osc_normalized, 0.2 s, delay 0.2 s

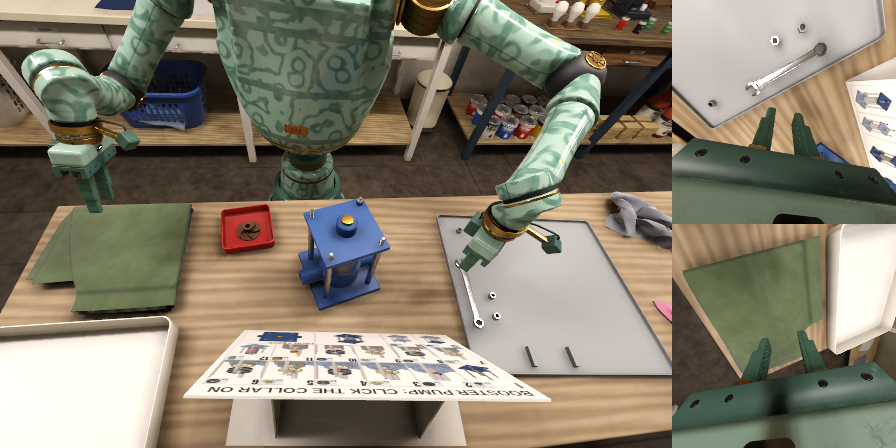R 445 -315 172, 34 -2 -94, 91 25 33, 38. L 409 422 117, -1 0 -100, 83 -55 -1, 24. Base. Camera 770 148 660, -59 -2 -81, -14 99 8

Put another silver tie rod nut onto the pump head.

[0.000, 0.000, 0.000, 0.000, 0.000, 0.000, 0.31, 0.040, 0.203, -0.129, 0.007, -0.001, 0.443, 0.56, 0.000, 0.000, 0.000]
